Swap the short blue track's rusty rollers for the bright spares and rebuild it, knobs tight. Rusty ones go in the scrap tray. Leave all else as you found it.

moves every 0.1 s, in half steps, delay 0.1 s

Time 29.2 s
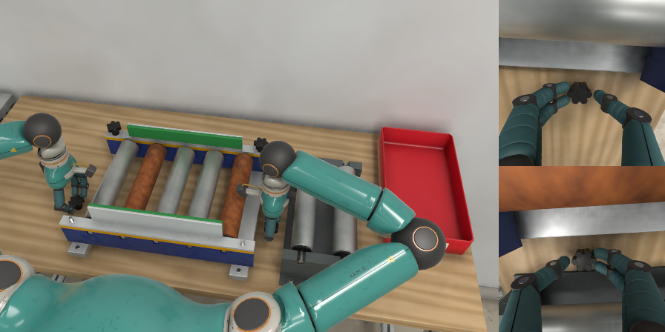C548 R514715402500600500514500599032t500475645i512524646m488524646e576668363 L394714421500600501486501401031t500524645i512476646m488476646e326667393

R494424496t500510498i500492498m500492498 L506426496t500491497i500507498m500507498
R483414491t500501500i500499500m500499500 L513414487t500498500i500501500m500501500
R471412484t500505499i500495499m500495499 L522410476t500504501m500499501
R458416477t500495502i500503501m500503501 L534416465t500506502
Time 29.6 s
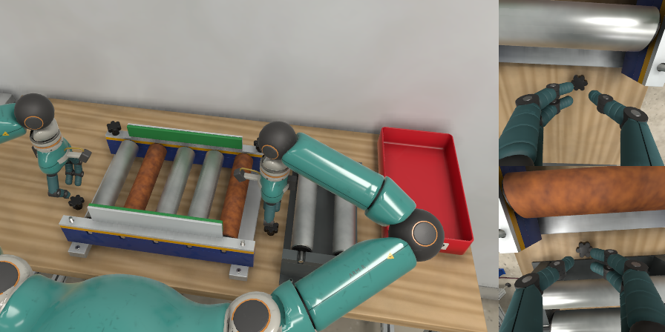C548 R511698401500600500515500599023t500480644i512520646m488520646e572662367 L396698419500600501485501401023t500519644i512479646m488479645e330663397

R446426472e462450531 L543426457e544462529
R431448463502500500500e458442527 L556448446500500500500e543450517
R421470458504500500500e454450531 L564470437504500500500e545452517
R421486458504500500500 L562488437e550464522
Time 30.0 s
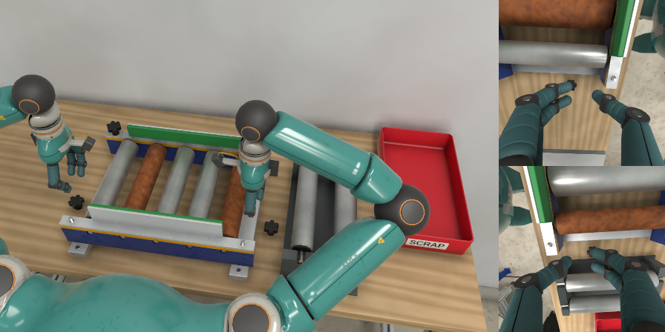C548 R498685394500600502515498599029t500476645i512522646m488522646e563652373 L407684408500600502485502401029t500524645i512478646m488477646e340654402

R429496463 L556496444504500500500e546472523
R448502474502502500500 L543500459e537480517
R465502482 L528500472e525486510
R483500491 L513500487500502498500
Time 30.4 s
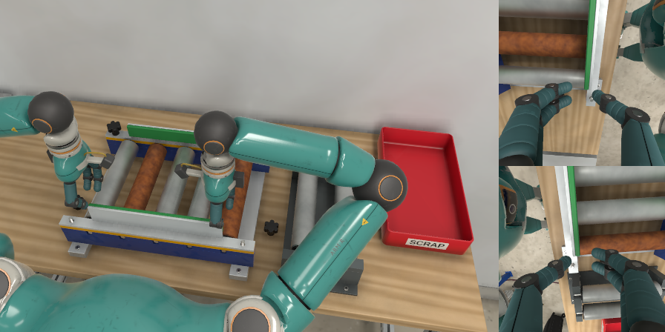C548 R484684387501600504516495599029t500476646i512522646m488522646e555647379 L418683397500600504485504401029t500524645i512478646m488477646e348649406

L504500496
R500500500
hold
hold
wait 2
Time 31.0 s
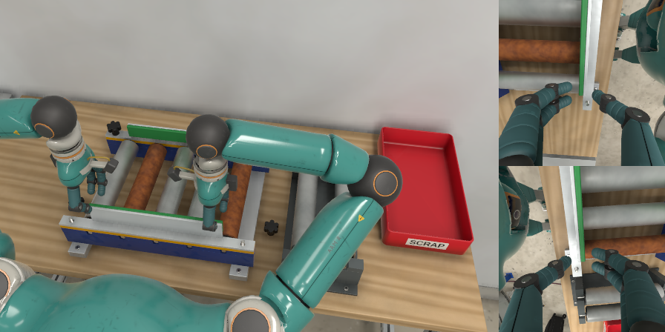C548 R484684387501600504516496599029t500476646i512522646m488522646e555646379 L419683396501600505484505401029t500524645i512478646m488477646e348649406

R500512500t500502499m500499500 L502514502t500499500m500501500
R500526502t500507498i500496499m500495499 L502528502500498500500t500493498i500504499m500505499
R500536502t500502500i500499500m500499500 L500536502t500498500i500501500m500501500
R500538502t500507498i500495499m500495499 L500540502t500493498i500506499m500506499
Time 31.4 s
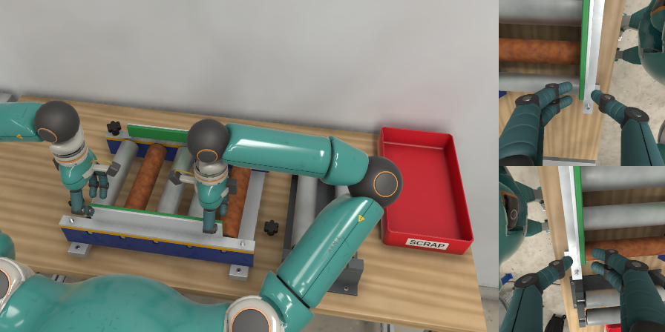C548 R484688387501600504516496599023t500480644i512521646m488520646e555648380 L419688397501600504485505401023t500520644i512479646m488480646e348651406

R500534500t500500501i500499501m500499501 L500536500t500500501i500501501m500501501
R500526500t500504499i500497499m500497499 L500528500t500496499i500503499m500503499
R500514500t500498502i500500501m500501501 L500516500t500502501i500499500m500499500
Rt500498501 Li500500501m500499500
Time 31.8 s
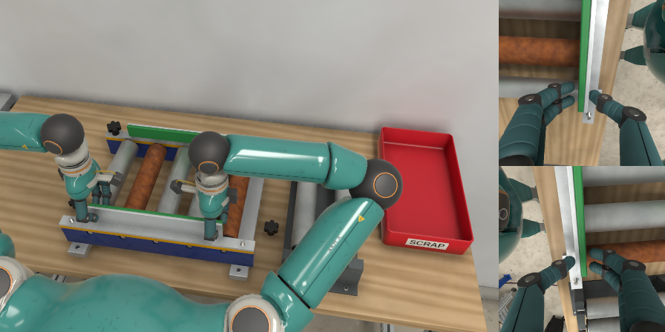C548 R484694387501600504515496599019t500482644i512518646m488518646e556651381 L419694397501600504485505401019t500518644i512482645m488482646e347653407

Rm500501501 Li500499501
R500500500500498500500
hold
hold
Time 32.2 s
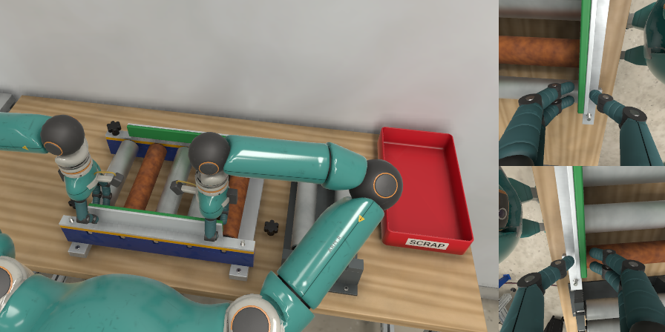C548 R484694387501600504515496599022t500480645i512519647m488519647e556651381 L419694397501600505485505401022t500520645i512481647m488481646e347653407

hold
Rt500505500i500495500m500495500 Lt500496500i500505500m500504500
hold
Rt500505500i500495500m500495500 Lt500496500i500505500
Rt500505500i500494500m500495500 Lt500499500i500505500m500504500
Rt500505500i500495500m500495500 Lt500501500i500505500m500504500
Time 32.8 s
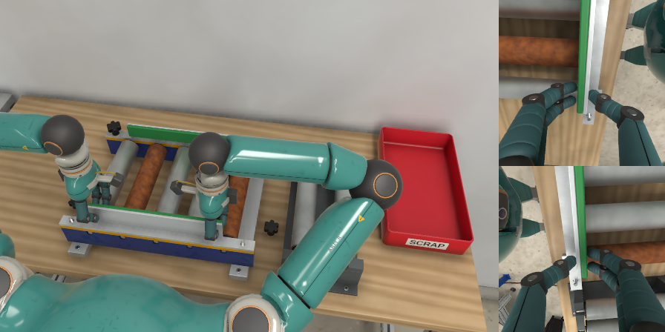C548 R484694387501600504515496599011t500485646i512514647m488514647e556651381 L419694397501600505485505401013t500516645i512486647m488485646e347653407

Rt500501500i500497500m500497500 Lt500502500i500505500m500504500
Rt500508496i500494497m500494497 Li500501500m500504500
Rt500516492i500489495m500489495 Lm500504500
Rt500522488i500485492m500485492 Lm500504500
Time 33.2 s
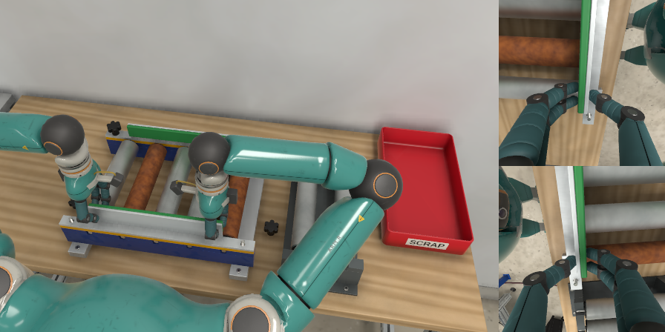C548 R484694387501600504515496599009t500486646i512512647m488512647e556651381 L419694397501600505485505401012t500518645i512489647m488489646e347653407

Rt500521489i500485493m500485493 Lt500497499i500504498m500502499
Ri500485493 Lt500488496i500510496m500508496
Lt500481492i500516493m500513493
Lt500480491i500516493m500515493
Li500516493
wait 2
R500488500 L500488500
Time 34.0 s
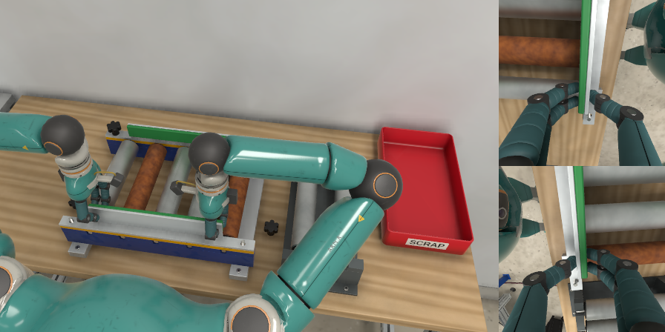C548 R484694387501600504515496599007t500487645i512511646m488511646e556651381 L419694397501600504485505401008t500515645i512491646m488491646e347653407

R500472500 L500472500
R501458510 L501458510e506482494
R504454528 L504454530e510484497
R508454556 L508454556e517494507
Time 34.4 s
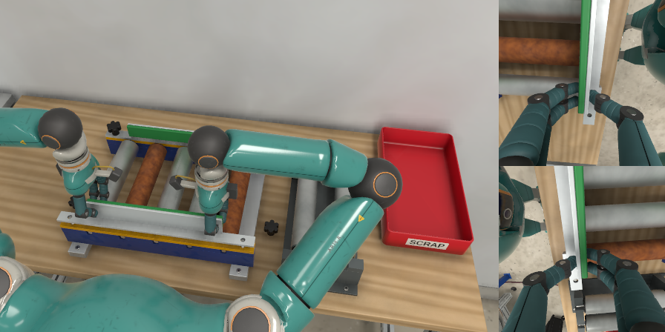C548 R484688388501600504515496599007t500487645i512511646m488511646e555649381 L419688398501600505485505401008t500515645i512491646m488491646e348651407

R514458581e489496509 L512460581e521492509
R515464599e486488505 L515466599e523488506
R518470609502500500500e481488509 L516470607e526480504
R518478615504500500500e477486512 L516480613504500500500e533486510
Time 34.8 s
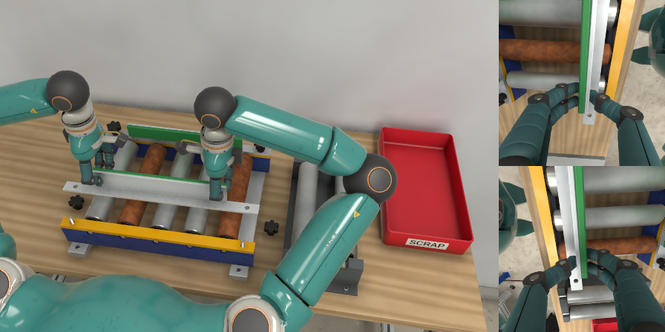C548 R487679410501600504515496599007t500487645i512511646m488511646e552647383 L422679420501600504485504401008t500515645i512491646m488491646e353648408

R519488619508500499500e473490516 L519488619508500499500e535490514
R519496623510500499500e468502526 L519496623508500499500e541490515
R521500625510500497500e462508535 L519498625510500499500e547496519
R521500627508500497500e453508538 L519500627510500499500e556504524
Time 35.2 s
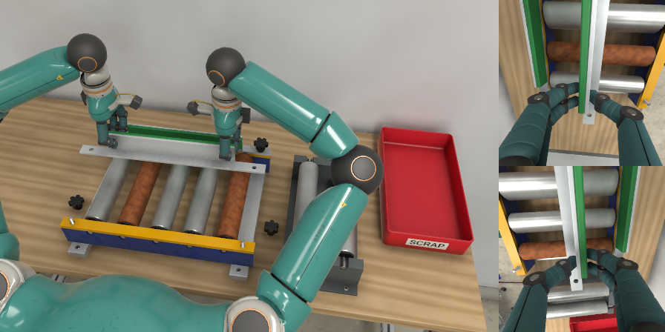C548 R490677433501600507515492599007t500487645i512511646m488511646e544647388 L426677442501600507485507401008t500515645i512491646m488491646e362647412

R519500625508502499500e445508538 L517502625508502497500e564506525
R519508623508502499500e439512539 L517508623508500499500
R518522617508500497500e433516539 L516520617508500499500
R517546597504500498500e442526536 L515546597504500500500
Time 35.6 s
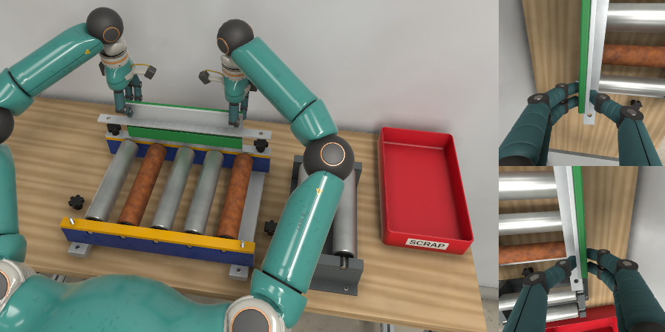C548 R494679459501599511515489598007t500487645i512511646m488511646e531649397 L430678469502599511485512402007t500515645i512491646m488491646e378649418

R511578567498500500500e468542530 L509578566498500500500
R507598542496500500500e494548523 L505598540496500502500
R506606526494500500500 L502606526494500502500
R503598514494500500500 L501600516
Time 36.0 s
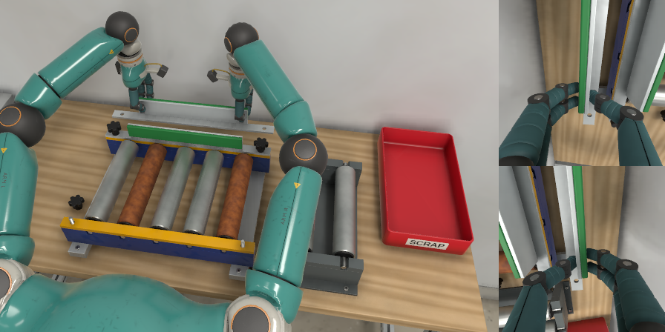C548 R496696472501600509515491599007t500487645i512511646m488511646e526659402 L432696482501600509485509402007t500515645i512491646m488491646e384659422

R502586506 L499586508496500500500
R500568502 L498566500
R502546500500502500500 L498548498
R502526498 L498528500
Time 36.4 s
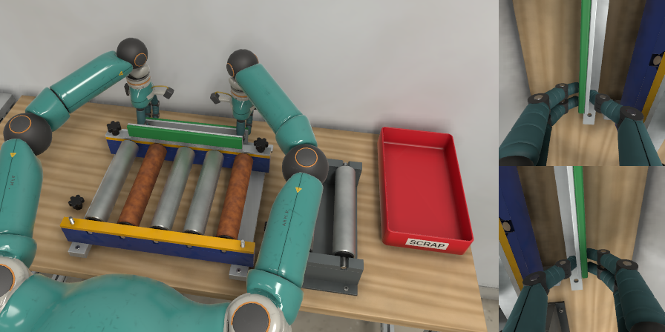C548 R496713473501600506515494599007t500487645i512511646m488511646e529667404 L432713483501600506485506401007t500515645i512491646m488491646e382666424

hold
R502502500
hold
R502500500500500500500
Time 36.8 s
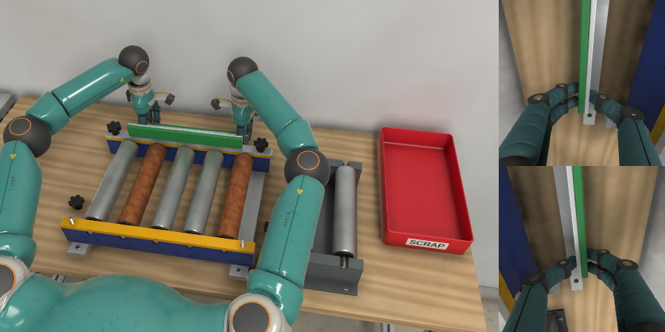C548 R496715473501600506515494599007t500487645i512511646m488512646e529668404 L432715483501600506485506401007t500515645i512491646m488491646e382667425

Lm500513494
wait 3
R502502498
hold
hold
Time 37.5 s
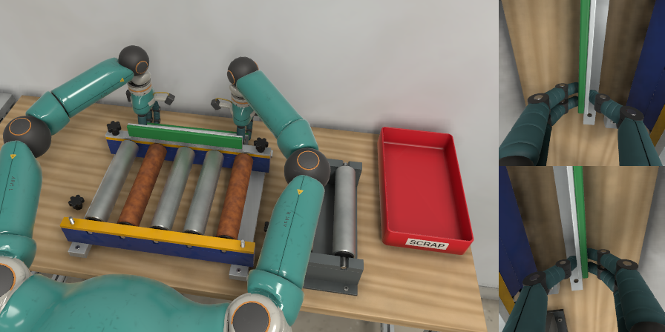C548 R496715473501600506515494599007t500487645i512511646m488512646e530668404 L432715483501600506485506401008t500516645i512491646m488491646e382667425

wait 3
Rt500510496i500492497m500492497 L498500500t500490496i500509497m500507498
Rt500499500i500499500m500499500 Lt500499500i500501500m500501500
Rt500498500i500501500m500501500 Lt500502500i500499500m500499500
Rt500497500i500503500m500502500 L498500500t500503500i500497500m500498500
R500502500t500497500i500504500m500504500 Lt500503499i500496499m500496499
Rt500492500i500509500m500509500 Lt500508500i500488500m500489500
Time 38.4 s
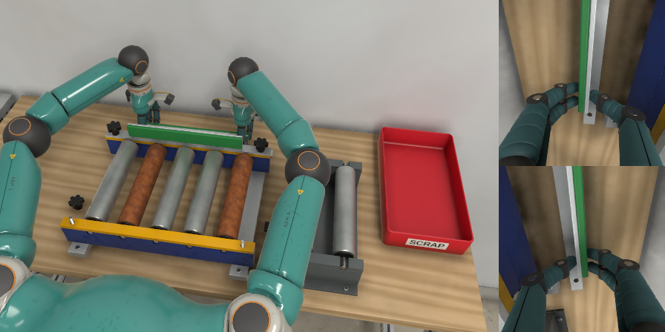C548 R497716473501600506515494599013t500484645i512514646m488514646e530668404 L432715483501600506485506401014t500519645i512488646m488489646e381667425

Lm500489500
Ri500506500 Lt500503501
Ri500503500m500503500
R500490500t500497500i500504500m500503500 L500490500t500501500i500497500m500496500
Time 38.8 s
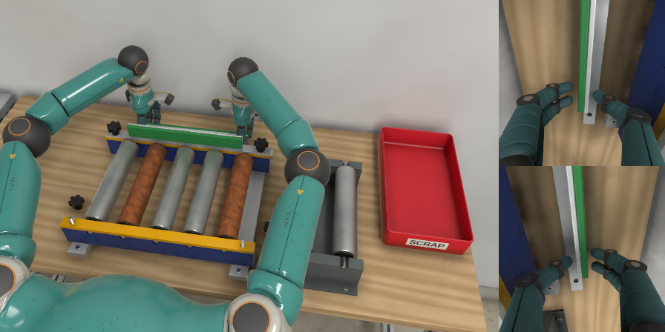C548 R497716473501600506515494599028t500477645i512522647m488522647e530668404 L432715483501600506485506401029t500524645i512478647m488478646e381667425

R500472498502500500500m500503500 L500472500502500500500t500502500
R498446498504500500500 L502446498504500500500i500498500
R500422498506500500500e489458493 L500424498506500500500
R500406498506500500500e483446487 L500406496506500500500
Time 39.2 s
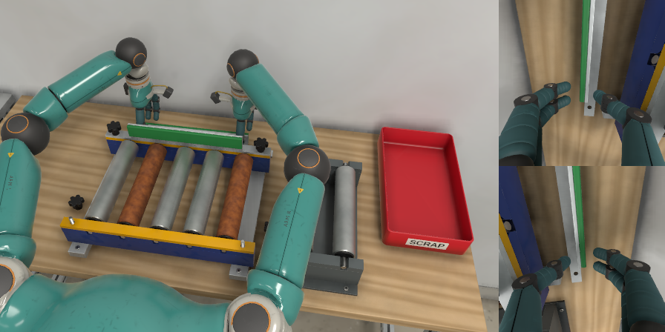C548 R496705473501600509515491598033t500474645i512525647m488525647e528663403 L432704483502600509485509402034t500526645i512475647m488475646e382662423

R502396494508500499500 L498396494506500500500
R500404472506498498500 L492404473506500500500
R502422438504500498500 L480426439506500500500
R501450408504500500500 L467454410
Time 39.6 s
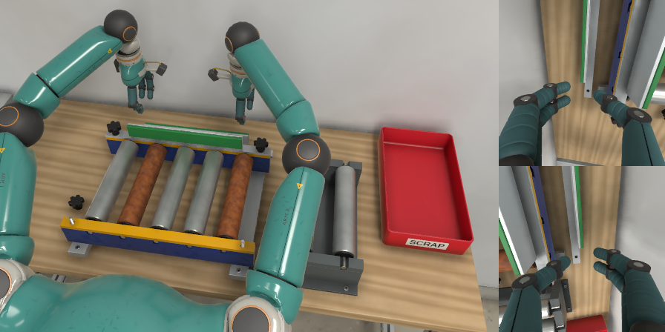C548 R497685467502599513515487598034t500474645i512525647m488525647e530652398 L430685477502599514485514402034t500526645i512475647m488475646e378652419

R504478389e589484449 L462480394e402482469
R505498379e584490446 L462498386e403488465
R503504375e576494444 L459506383
R503508373496500500500e566496445 L459508381
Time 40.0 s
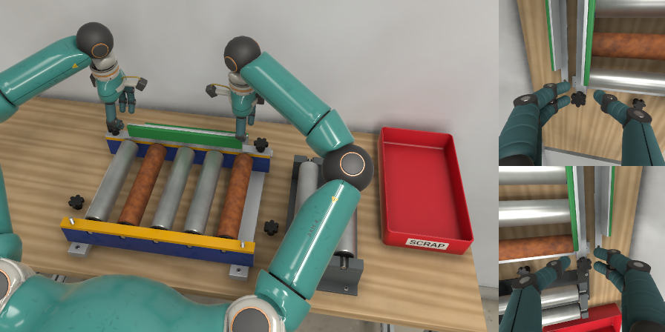C548 R498682438502599515514485598034t500474645i512525647m488525647e549650387 L420682450502599515485515402034t500526645i512475647m488475646e358650412

R503514371494500500500 L459512379494500500500
R503518373492500503500 L459518379492500501500
R503524375490500503500 L459524383490500501500
R503528375490500503500 L461528382490500501500e443504454
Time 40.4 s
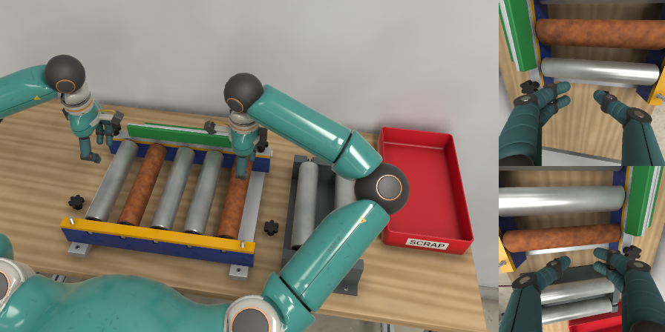C548 R499686415502599512515488598034t500474645i512525647m488525647e561650375 L413686427502599512485512402034t500526645i512475647m488475646e342651402

R503528375490500501500 L461528382490500501500e448502452
R503526381490500501500 L462526388490500503500e453506455
R502524396492500503500 L467524402490500501500e461506459
R502520418492500503500 L474520422492500501500
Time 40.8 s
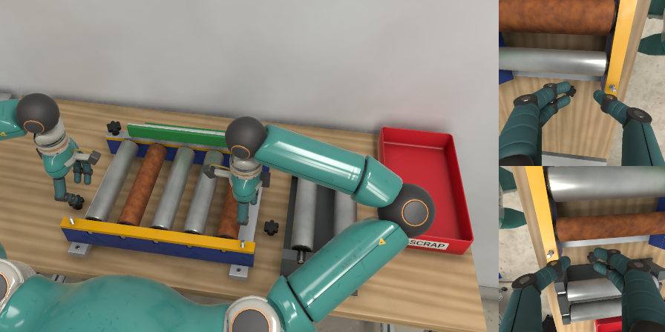C548 R500691390501600508515492599034t500474645i512525647m488525647e568651364 L405691404501600507485507401034t500526645i512475647m488475646e332652392

R500514442 L482512443494500500500
R499510464 L490508467
R501504484496500500500 L495504486
hold
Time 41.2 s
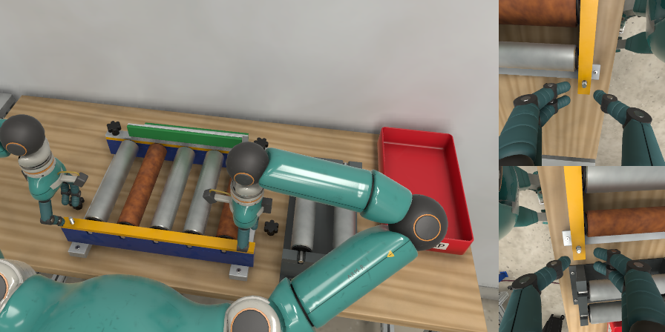C548 R500693381501600505515495599034t500474645i512525647m488525647e570651361 L402693396501600505485505401034t500526645i512475647m488475646e329652389

hold
hold
hold
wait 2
R498518500 L500518500
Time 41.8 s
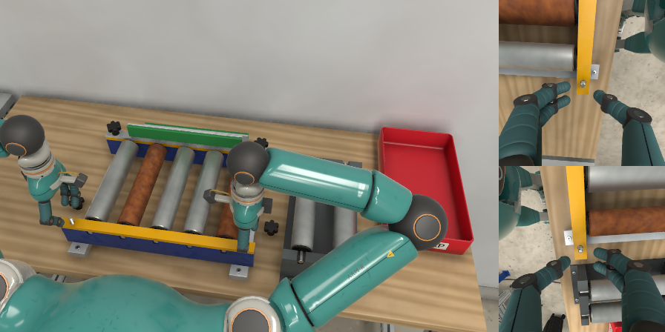C548 R500693381501600504515496599034t500474645i512525647m488525647e570651361 L402693396501600505485505401034t500526645i512475647m488475646e329652389

R498538498500502500500e504504496 L500536500
R498544498 L498542500
R500536500 L500538500
R500522500 L500522500
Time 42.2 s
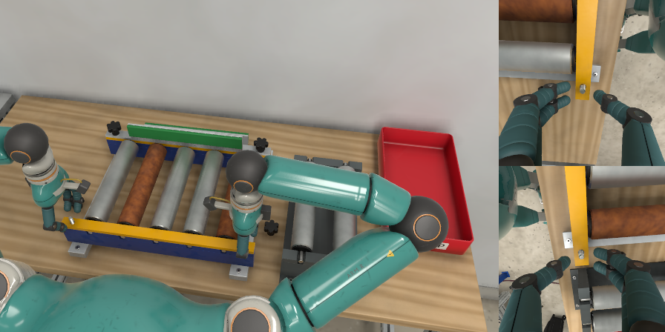C548 R499700380501600504515496599034t500474645i512525647m488525647e571652361 L402700396501600504485504401034t500526645i512475647m488475646e327655389

R500508500
hold
hold
L500500500
hold
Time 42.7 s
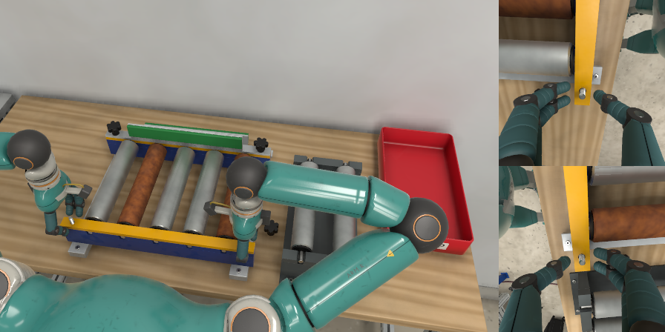C548 R499702380501600504516496599033t500474645i512525647m488525647e571653361 L402702396501600505485505401034t500526645i512475647m488475646e327655389

hold
Rt500507500i500492500m500491500 Lt500492500i500509500m500507500
Rt500511500i500488500m500488500 Lt500488500i500512500m500511500
Rt500506500i500495500m500495500 Lm500511500
Rt500505498i500496498m500496498 Lt500496498i500503498m500502499
Rt500512495i500491496m500490496 Lt500489495i500508496m500506497
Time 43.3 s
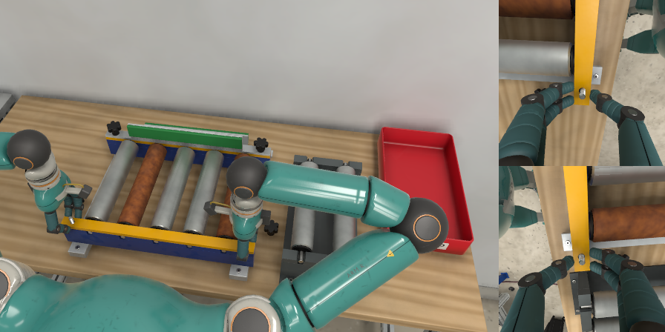C548 R499702380501600504516496599021t500481645i512518646m488519647e571653361 L402702396501600505485505401021t500519646i512482647m488482647e327655389

Rt500520491i500485494m500484494 Lt500482490i500514493m500512494
Rm500484494 Lt500481491i500515494m500513495
Rt500520492i500485495m500484494 Lt500480491i500517494m500515495
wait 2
Ri500484494 Lt500481492
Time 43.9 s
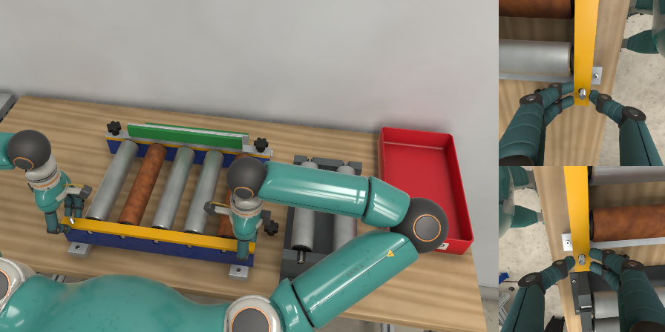C548 R499702380501600504516496599018t500482645i512518646m488518646e571653361 L402702396501600505485505401018t500518644i512482646m488482646e327655389

hold
R500490500 L500490500
R500474500 L500474500
R500460504 L500460504
R503452512 L501452514
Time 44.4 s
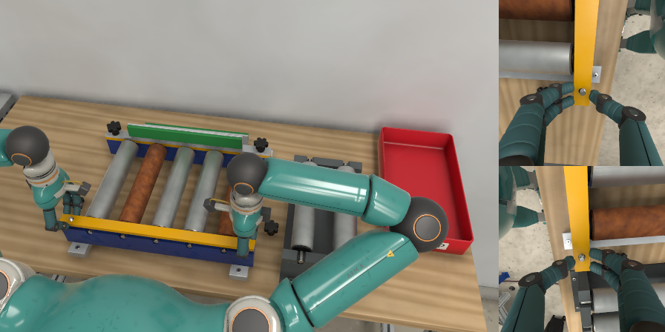C548 R500696381500600504516496599018t500482645i512517646m488518646e571652361 L402696396501600504485504401018t500519645i512483646m488483646e328654389

R505454536 L505454536
R511462567 L511462567e524488522
R514468589 L514468589e530490530
R515466595 L515466595e535492536
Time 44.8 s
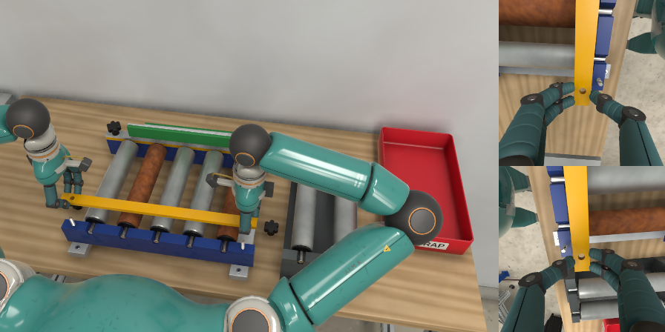C548 R501689393500600504516496599018t500482645i512517646m488517646e568651365 L404688409501600504485504401018t500519645i512483646m488483646e333652393

R515466597 L513466597e539494537
R515470599 L513470599e541494537
R517476603 L515476603e545496539
R518480609 L516482609e551496540
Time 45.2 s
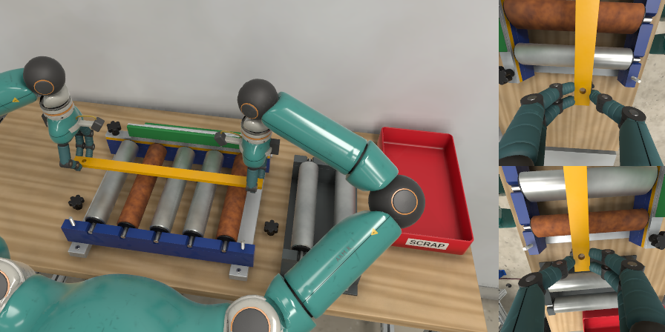C548 R505682418500600503516497599018t500482645i512517646m488517646e562651374 L407681433501600504485504401018t500519645i512483646m488483646e342651402

R518490611e461492541 L516490613e555500540
R518496613e457488537 L516496613e559500540
R517502603e457494537 L515504603e556492530
R514510585 L512512585e548490521
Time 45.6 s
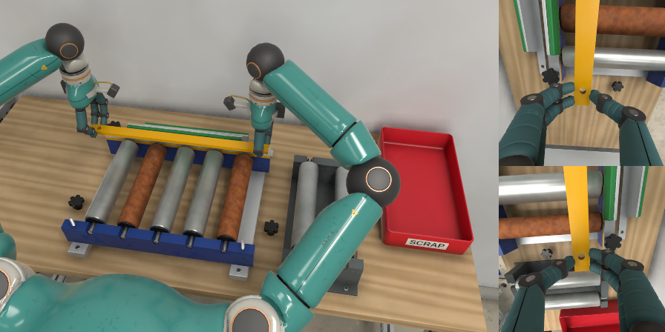C548 R508681438500600503516497599018t500482645i512517646m488517646e553649383 L411681454501600503485503401018t500519645i512483646m488483646e354650410

R510518557 L506516558
R504524528 L502524528
R503520508 L499522508
R500510500 L498512500
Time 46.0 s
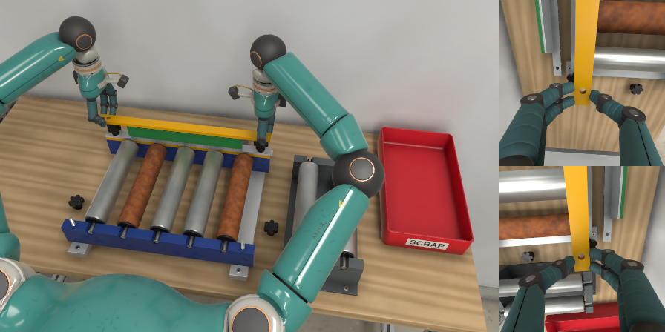C548 R509686446500600503515497599018t500482645i512517646m488517646e550652387 L412685462500600504485504401018t500519645i512483646m488483646e358651412

hold
R502500500502500500500
hold
hold
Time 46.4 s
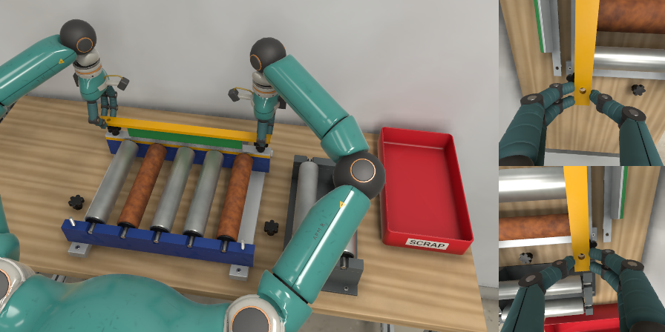C548 R509686446500600504515496599018t500482645i512517646m488517646e550652387 L412686462501600504485505401018t500519645i512483646m488483646e357651412

hold
Rt500510496i500492498m500492498
R502498498t500501500i500499500m500499500
Rt500498500i500501500m500501500
Rt500497500i500503500m500503500
R500498500t500497499i500504499m500504499
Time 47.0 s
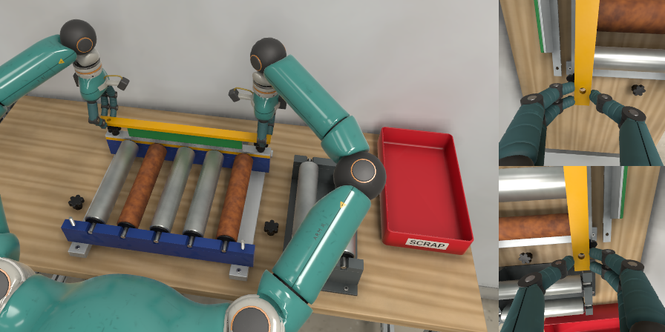C548 R509686446500600504515496599022t500480646i512519647m488519647e550652387 L411686462500600504485505401018t500519645i512483646m488483646e357651412

Rt500495500i500505500m500505500
hold
R498498500t500496500i500504500m500504500
R498484498t500489500i500511500m500511500
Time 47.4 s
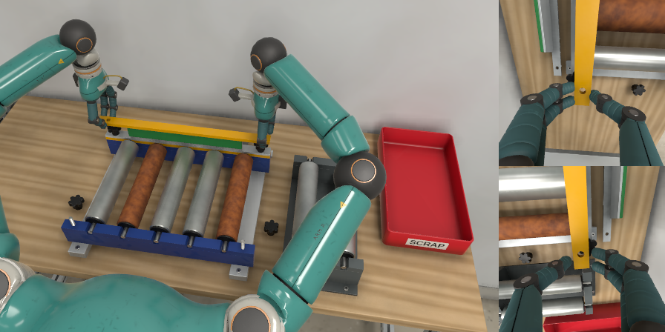C548 R509686446500600504515496599032t500475645i512524646m488524647e550652387 L411686461500600504485504401018t500519645i512483646m488483646e357651412

R496468496500498500500i500511500
R481468483500486500500m500508500
R460480469498474498500
R439490454496462498500
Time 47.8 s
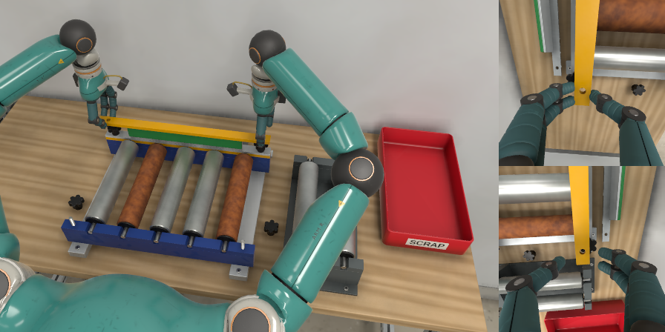C548 R506680444500600504509496600051t500465645i512534646m488533647e548649387 L411686461500600504485504401018t500519645i512483646m488483646e357651412

R424498447496456500500
R418506450496456500500e479494512
R417512458496458498500e469492516
R426514471496454500500e467498520
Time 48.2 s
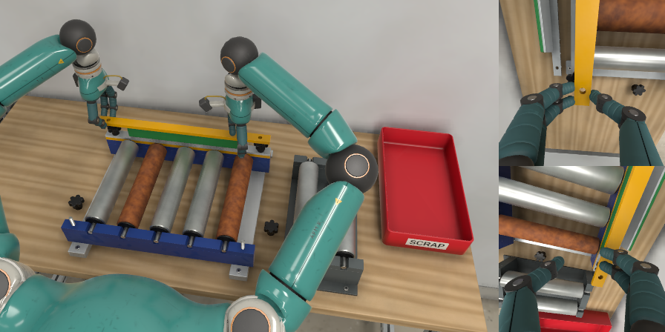C548 R488681432500600501473499596052t500465645i512534646m488534646e544648389 L411686461500600504485504401018t500519645i512483646m488483646e357651412

R433516483498446500500
R429522489500444500500
R417526490500444500500
R407528489500442500500
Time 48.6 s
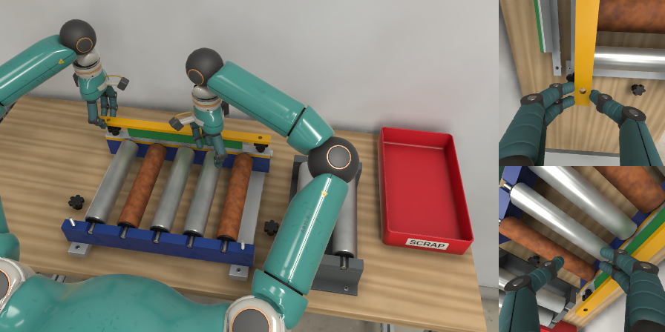C548 R474685430500600500441500581052t500465645i512534646m488534646e534650395 L411686461500600504485504401018t500519645i512483646m488483646e357651412

R405528489500442500500e432510531
R405528489500442500500e430510527
R407528489500442502500e429510523
R413526488500446502500
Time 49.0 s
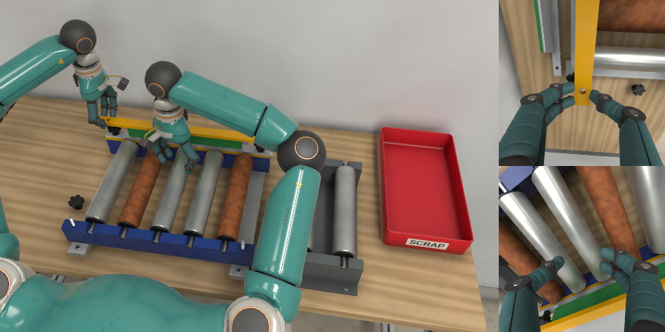C548 R454691427500600500412500548052t500465645i512534646m488534646e519652401 L411686461500600504485504401018t500519645i512483646m488483646e357651412

R423524492500452500500
R441518494500464500500 L500498500
R462512495502476500500
R482504497502488502500
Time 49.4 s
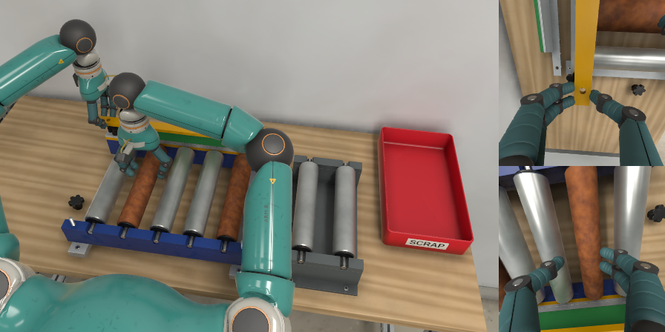C548 R439695425500600500402500518052t500465645i512534646m488534646e507655404 L411686462501600504485504401018t500519645i512483646m488483646e357651412

hold
R500500500500500500500
hold
hold
